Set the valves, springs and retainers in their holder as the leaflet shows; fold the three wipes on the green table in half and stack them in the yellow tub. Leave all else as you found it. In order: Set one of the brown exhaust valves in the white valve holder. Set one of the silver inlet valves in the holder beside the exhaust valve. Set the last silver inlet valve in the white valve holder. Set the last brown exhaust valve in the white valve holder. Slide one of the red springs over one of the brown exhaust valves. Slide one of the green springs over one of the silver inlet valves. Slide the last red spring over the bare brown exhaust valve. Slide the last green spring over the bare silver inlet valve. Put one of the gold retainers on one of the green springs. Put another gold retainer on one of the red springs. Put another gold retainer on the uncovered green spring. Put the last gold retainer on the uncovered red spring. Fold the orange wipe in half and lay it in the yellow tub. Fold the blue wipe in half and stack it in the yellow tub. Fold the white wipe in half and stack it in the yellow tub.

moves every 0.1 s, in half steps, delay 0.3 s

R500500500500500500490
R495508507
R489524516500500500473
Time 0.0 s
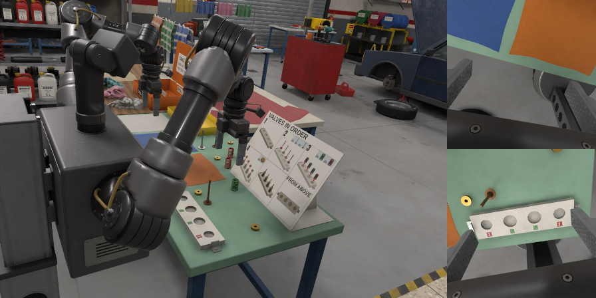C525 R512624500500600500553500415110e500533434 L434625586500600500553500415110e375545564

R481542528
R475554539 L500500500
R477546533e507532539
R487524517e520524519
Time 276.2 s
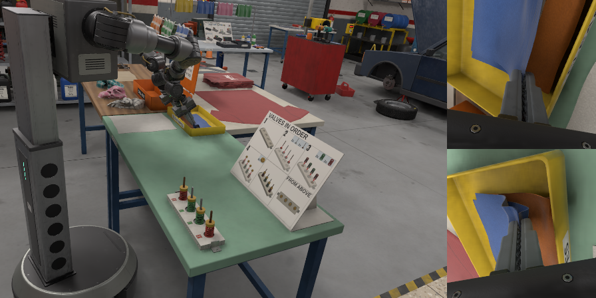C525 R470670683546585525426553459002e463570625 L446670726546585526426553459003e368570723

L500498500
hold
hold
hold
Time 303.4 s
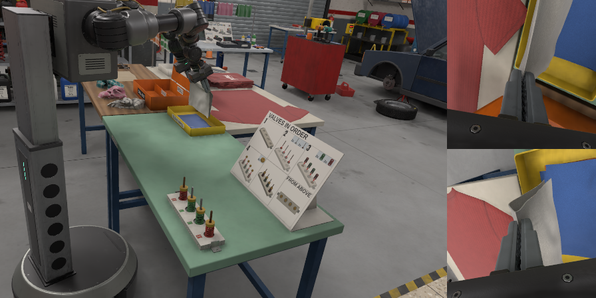C525 R487628694541588523423547457002e467538625 L463629737541588523423547457003e377545720

R513498504 L513500504
hold
hold
hold
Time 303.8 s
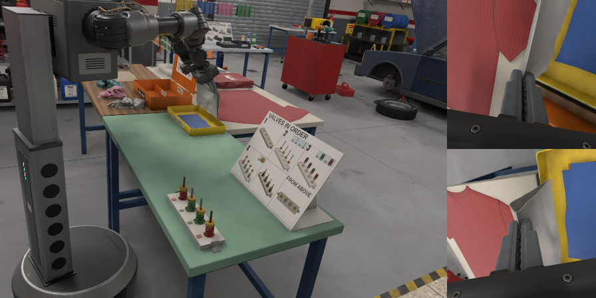C525 R495629697546585525425552459002e467542625 L471629740546585525425552459003e381548716

R500500500
hold
hold
hold
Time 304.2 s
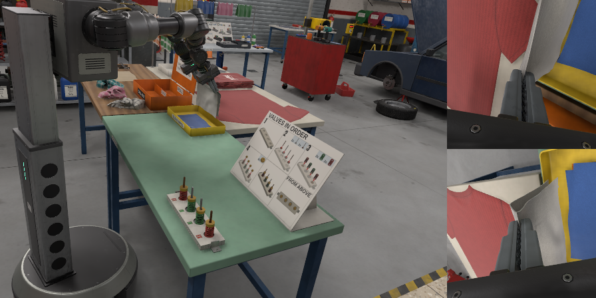C525 R496628697546585526426553459002e468542624 L471629741546585525426553459003e381548716

hold
hold
R500504500 L502506502
R502512502 L504512501
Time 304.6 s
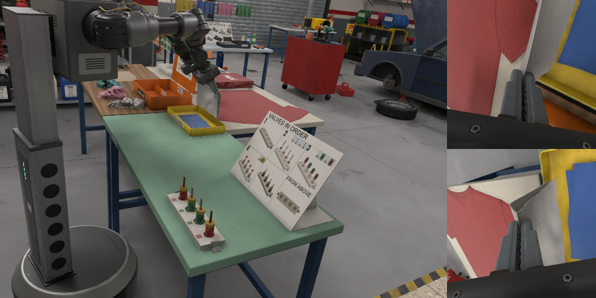C525 R496629697546585526426553459002e468542624 L471629740546585525426553459003e381548716

R505518503 L504518501
R507522503 L505520503
R507524503 L505524503
R507524503 L507524503
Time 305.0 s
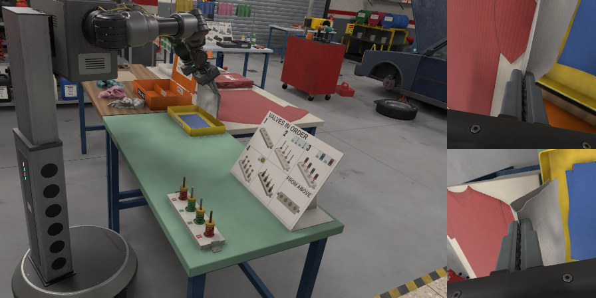C525 R496630697546585526426553459002e467543625 L472631741546585525425553459003e382549716

R507524503 L507524503
R507524503 L507522503
R504524501 L505526503
R502524502 L505524503
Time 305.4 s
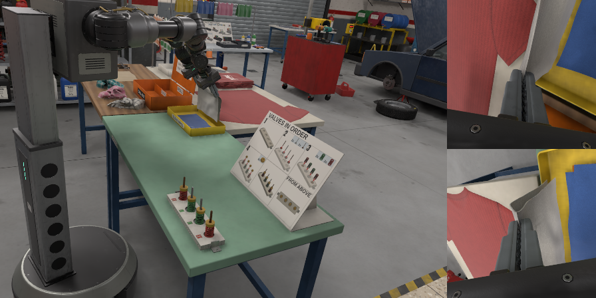C525 R497635698546585525426553459002e466547626 L473636741546585525425553459003e384553714

R502524502e500528498 L502524502
R500524500e500530498 L500524500
R497522496 L495522497
R493518495 L493518495
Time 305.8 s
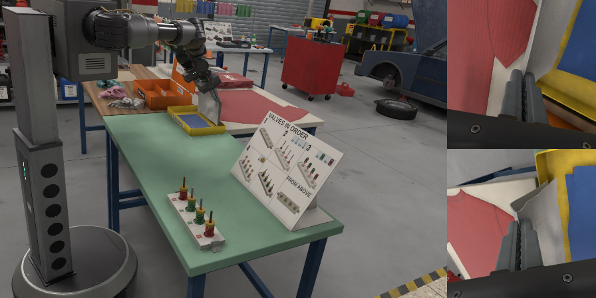C525 R499640698546585526426553459002e465552626 L474641742546585525425553459003e386557712

R486516492 L484516493
R482512491 L482514491
R480512489 L480512489
R479514487 L480512489
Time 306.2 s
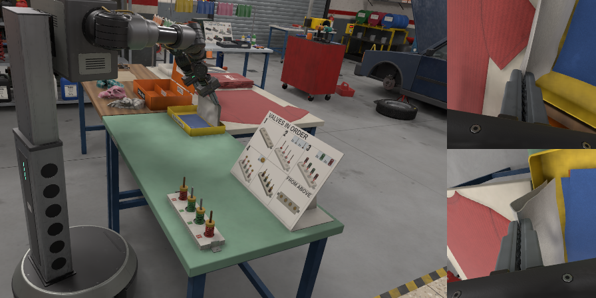C525 R498645698546585526426553459002e465556626 L473645741546585525425553459003e386560711

R482514489 L482512489
R482514489 L482512489
R482514489 L482514489
R482514489 L482514489
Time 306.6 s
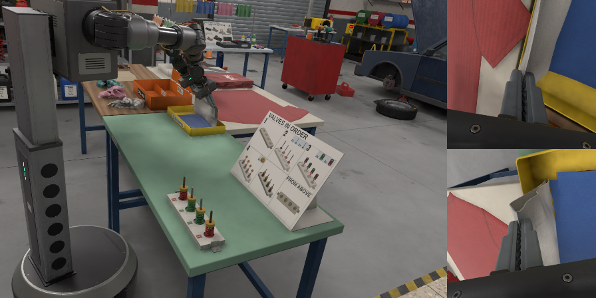C525 R494648696546585526426553459002e466557625 L469648739546585525426553459003e382561715

R482514489 L482514491
R482514489 L482514491
R482514489 L482516489
R482514489 L482516489
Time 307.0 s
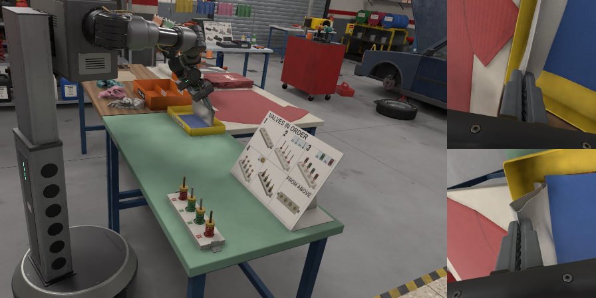C525 R490651694546585526426553459002e467558625 L465651737546585525426553459003e379562717

R482516489 L482516489
R482516489 L482514491
R482516491 L482516489
R482516491 L482516491e493502505
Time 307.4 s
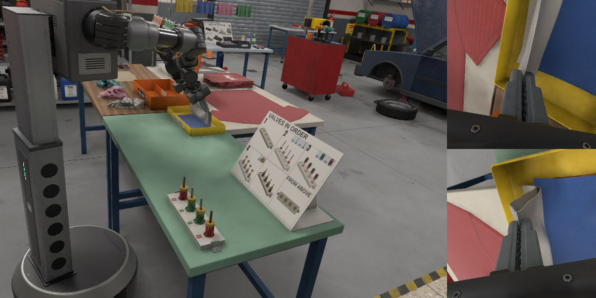C525 R486654691546585526426553459002e467560624 L462654735546585525426553459003e376563719

R484516491 L482516491
R484516491 L484514491
R484516491 L484518491
R482518489 L482518491
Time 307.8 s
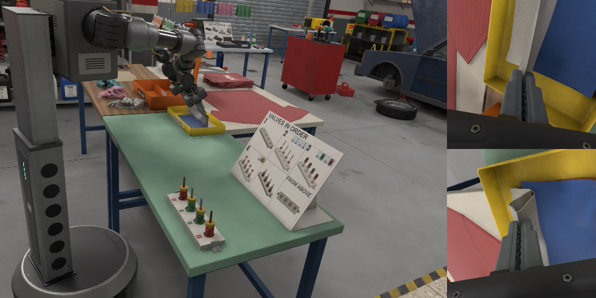C525 R482657689546585525426553459002e467562624 L458658733546585525426553459003e374564721

R484518491 L482518491
R484518491 L484516491
R484516491 L484518491
R484516489 L484516491
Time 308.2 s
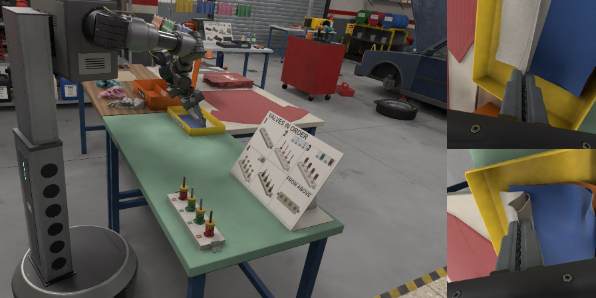C525 R479661687546585526426553459002e466564624 L454661731546585525426553459003e372566722

R484516491 L482516491
R484518491 L482516491
R482516491 L482518491
R484516491 L484518491
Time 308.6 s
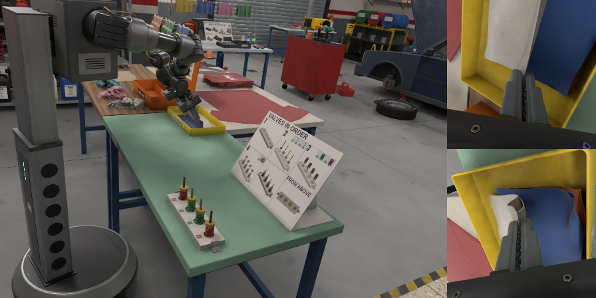C525 R476664686546585526426553459002e465567624 L451664729546585525426553459003e369568723

R484516491 L484516491
R486514490 L486512492
R489510494 L489510494
R493506495 L493508495
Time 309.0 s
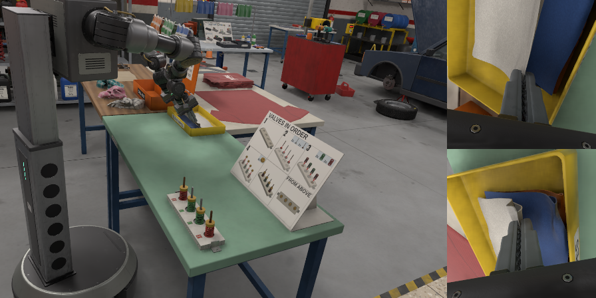C525 R472668684546585525426553459002e464569624 L448668728546585525426553459003e367570724

hold
hold
R500500500 L500500500
hold
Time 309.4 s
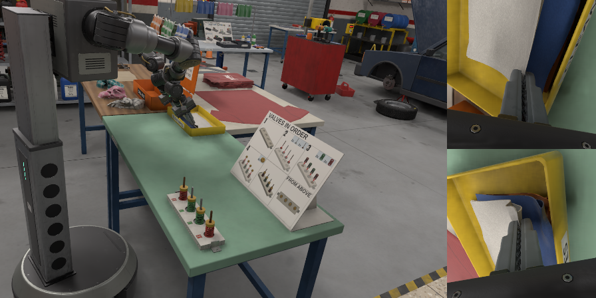C525 R470670683546585526426553459002e464571624 L446670726546585525426553459003e366572724

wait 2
R498496498500500500513 L498496498500500500512
R495494497 L495494497
L496494499
R498498498 L498496498
R498494498 L497494496
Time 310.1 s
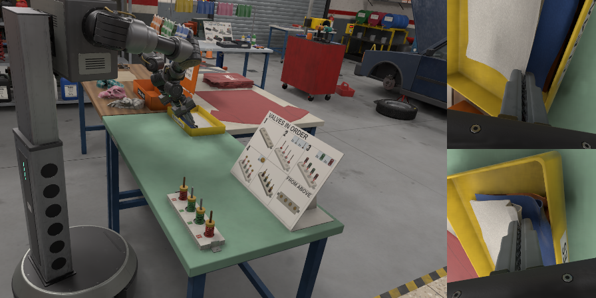C525 R470669683546585525426553459004e464571624 L445670726546585525425553459005e366572724

R495490497 L495490495
R491484494 L491484496
R486480492 L487480494e494480509
R484474491 L484474491
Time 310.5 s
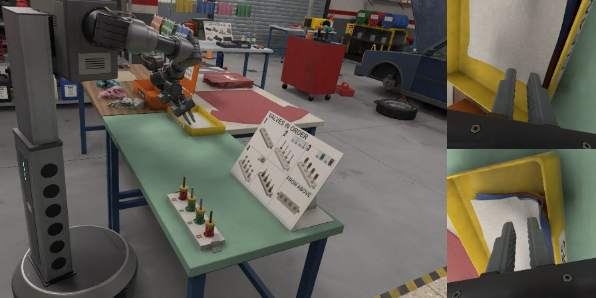C525 R469668682546585525426553459015e464571624 L445669726546585525426553459015e365571725

R482470491500500500510 L482470489500500500510
R482462489 L479464487
R477458486500500500525 L477458486500500500525
R472448483 L473448485
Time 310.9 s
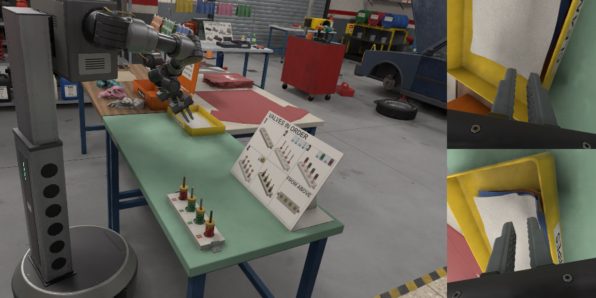C525 R466664681546585526426553459015e465568624 L442664724546585525426553459015e363567727

R469440483500500500521e494448513 L470440483500500500518e479456516
R469436483e484428521 L469436483e479450516
R473440485e481430520 L473440485e484452511
R479458487 L477456488
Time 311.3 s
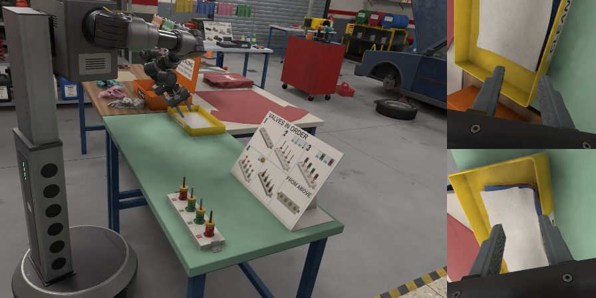C525 R461654678546585526426553459047e466562625 L437655721546585526426553459046e359562730

R484476491e488468510 L484476491
R493492493 L493492495
R498498498
hold
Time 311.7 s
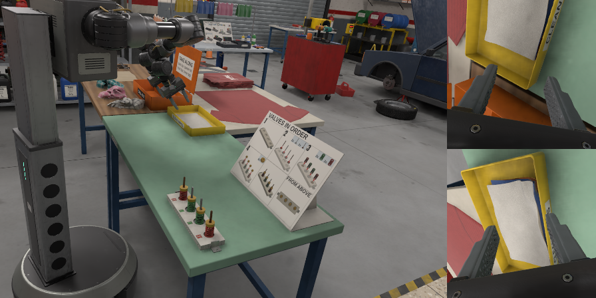C525 R456644675546585526426553459056e463550628 L431644718547585525426553459056e355553733

hold
hold
R489484494500500498508e485478509 L486486499500500500508
R475468488500500500523e474452515 L469470497500500500523
R460450481500500500500e466436516 L449450499
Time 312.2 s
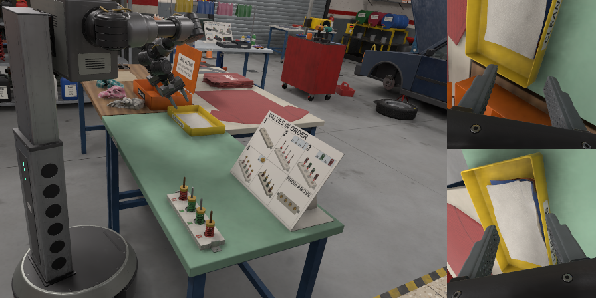C525 R455643674546585526426553459056e462547629 L431643718546585525426553459056e355552733

R449440477500500500531e460428515 L438440497500500500522
R444434474e450422515 L432434496
R448436473500500500514e443416512 L434436496500500500512
R453442474e448430507 L440440497
